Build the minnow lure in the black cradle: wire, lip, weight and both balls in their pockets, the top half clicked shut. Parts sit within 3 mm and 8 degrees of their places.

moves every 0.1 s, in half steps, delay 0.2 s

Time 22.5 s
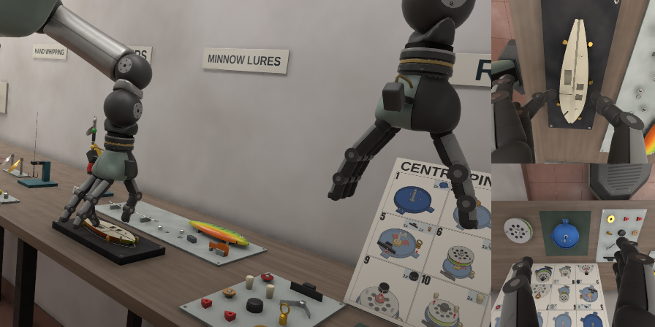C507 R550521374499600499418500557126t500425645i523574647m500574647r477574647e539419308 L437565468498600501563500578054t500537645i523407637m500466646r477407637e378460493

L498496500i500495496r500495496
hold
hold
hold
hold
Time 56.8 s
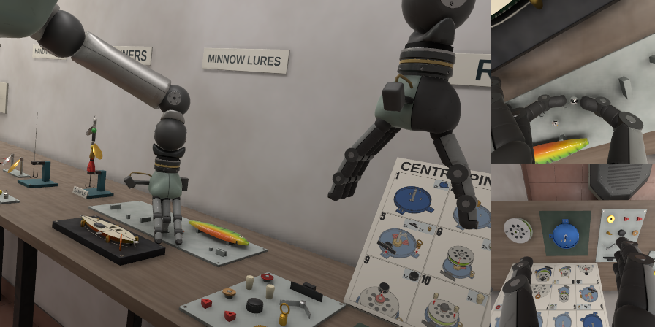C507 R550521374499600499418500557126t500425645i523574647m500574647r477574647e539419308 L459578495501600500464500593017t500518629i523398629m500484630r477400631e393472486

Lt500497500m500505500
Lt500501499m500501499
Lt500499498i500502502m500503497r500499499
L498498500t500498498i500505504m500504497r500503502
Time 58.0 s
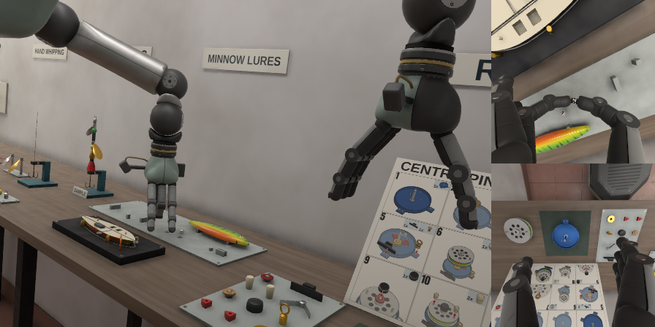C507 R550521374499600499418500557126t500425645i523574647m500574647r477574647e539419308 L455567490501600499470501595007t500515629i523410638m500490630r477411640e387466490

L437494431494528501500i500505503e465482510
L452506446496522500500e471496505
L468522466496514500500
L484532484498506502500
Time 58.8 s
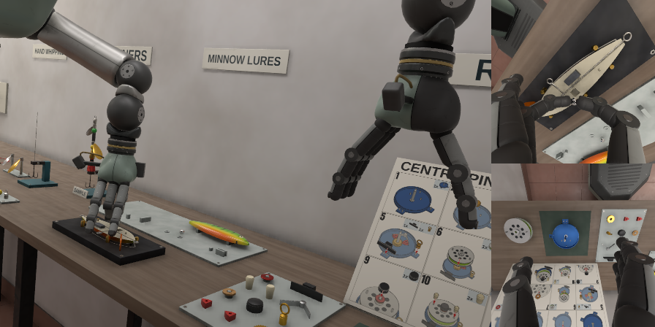C507 R550521374499600499418500557126t500425645i523574647m500574647r477574647e539419308 L438568471500600495498505600007t500515629i523418643m500490630r477413641e374464493

L496500500
hold
hold
hold
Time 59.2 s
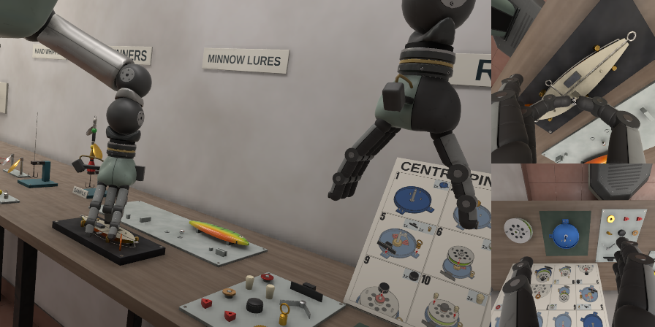C507 R550521374499600499418500557126t500425645i523574647m500574647r477574647e539419308 L438569471500600495498505600007t500515629i523418643m500490630r477413641e374465493

L498498500
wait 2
L500502502
L500506502498502500500
L498508500
L496508500500500500500
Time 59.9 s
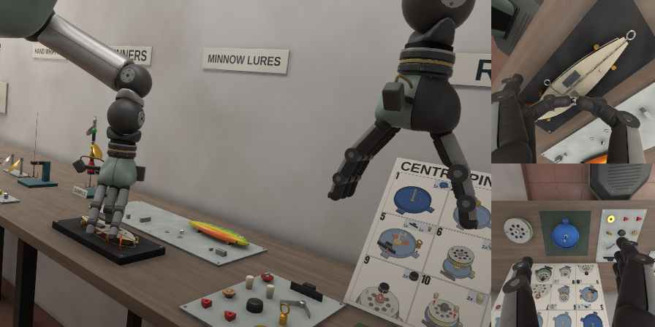C507 R550521374499600499418500557126t500425645i523574647m500574647r477574647e539419308 L438570471500600495498505600007t500515629i523418643m500490630r477413641e374465492

hold
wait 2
L498500500t500498499m500502499r500498499
Lt500501500m500501500r500499500
Lm500499500
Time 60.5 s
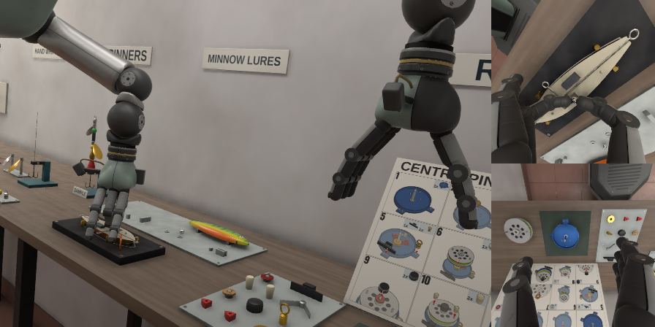C507 R550521374499600499418500557126t500425645i523574647m500574647r477574647e539419308 L438571471500600494498506600007t500515629i523418643m500490630r477413641e374466492

Lt500501500
Lt500501500m500499500
Lt500502500i500499499m500498500r500498499
Lt500505500i500497499m500494500r500497498
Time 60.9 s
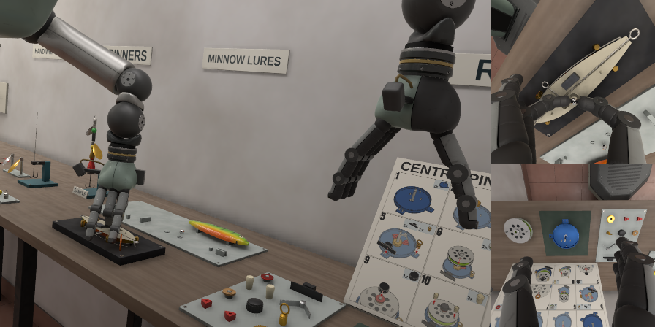C507 R550521374499600499418500557126t500425645i523574647m500574647r477574647e539419308 L438572471500600494498506600010t500516629i523418643m500488631r477414642e375466492

Li500489493r500493495
Lt500502500i500487492r500493495
Li500487491r500492494
Li500490493r500491493
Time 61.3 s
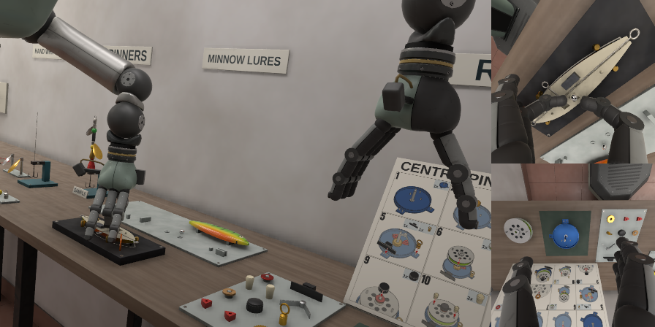C507 R550521374499600499418500557126t500425645i523574647m500574647r477574647e539419308 L438571471500600494498506600019t500520629i523412640m500483631r477410639e375466492

Li500493494r500492493
L498492500r500494495
L498482500r500497497
L500470500500498500500r500496496
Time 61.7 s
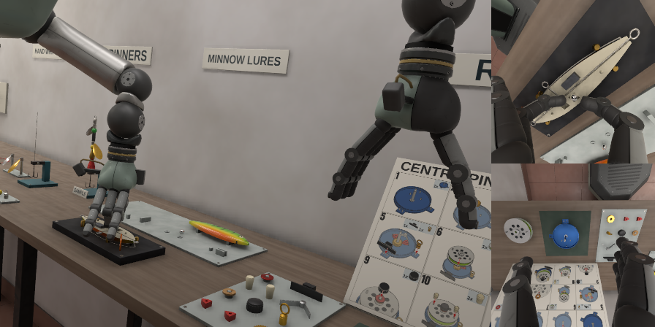C507 R550521374499600499418500557126t500425645i523574647m500574647r477574647e539419308 L438571471500600494498506600020t500520629i523400631m500482631r477401632e375466492

L504462502500496500500i500498498r500497497
L519468512502488500500
L537482524502478500500i500498498r500497498
L553494532502470500500
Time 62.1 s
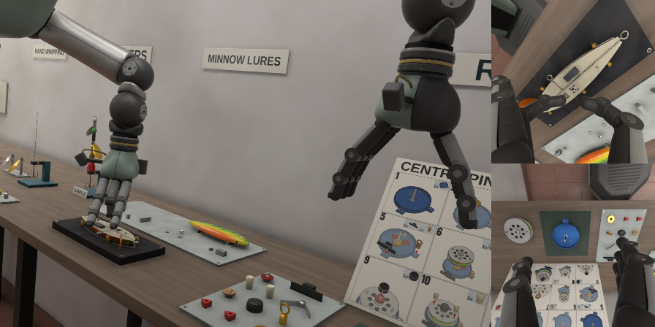C507 R550521374499600499418500557126t500425645i523574647m500574647r477574647e539419308 L439565472500600495495505600020t500520629i523403634m500482631r477400631e374463493

L560498537502464500500
L562500539504462500500
L562498539504462498500
L560502539504464498500
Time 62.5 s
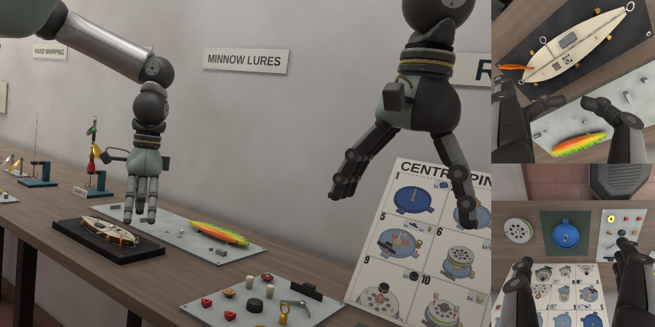C507 R550521374499600499418500557126t500425645i523574647m500574647r477574647e539419308 L451564480500600496472504596020t500520629i523405635m500482631r477398629e382463492

L562508539504464500500
L560518537504466500500
L553532532504468500500
L536534524504476500500
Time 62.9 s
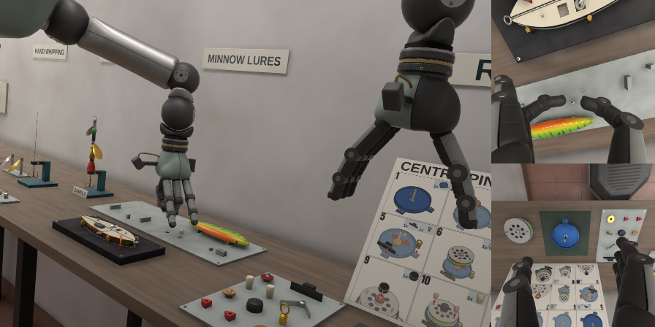C507 R550521374499600499418500557126t500425645i523574647m500574647r477574647e539419308 L465565488501600499446502584020t500520629i523405635m500482631r477397629e395465487

L519524514502488500500
L506512505502496498500
L498504500
L496500500
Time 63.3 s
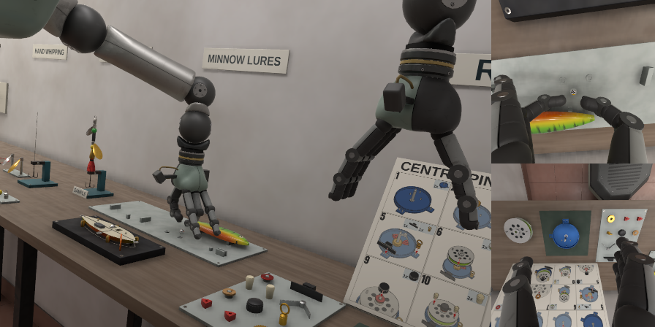C507 R550521374499600499418500557126t500425645i523574647m500574647r477574647e539419308 L473571493500600500435500576020t500520629i523405635m500482631r477397629e406469481

L496498500500500500500
hold
hold
hold
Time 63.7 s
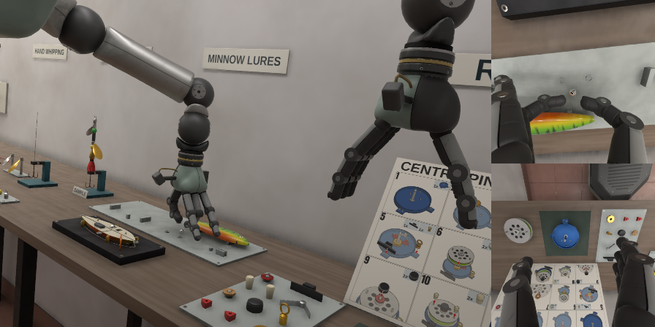C507 R550521374499600499418500557126t500425645i523574647m500574647r477574647e539419308 L473572493500600500434500575020t500520629i523405635m500482631r477397629e406469481

L498506498
L500514498
L500520498
L498518500
L496514500
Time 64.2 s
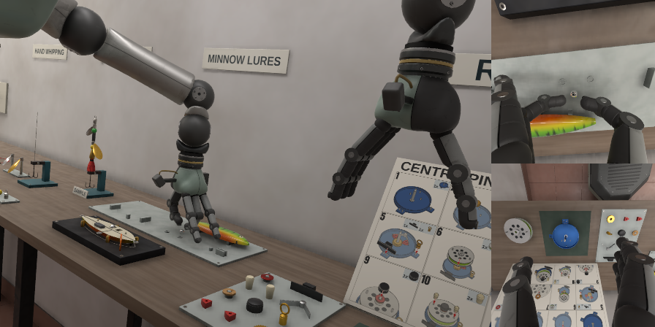C507 R550521374499600499418500557126t500425645i523574647m500574647r477574647e539419308 L473574493500600500434500575020t500520629i523405635m500482631r477397629e407470480

L496510500
Li500495496
L496502498i500495495
Li500495495
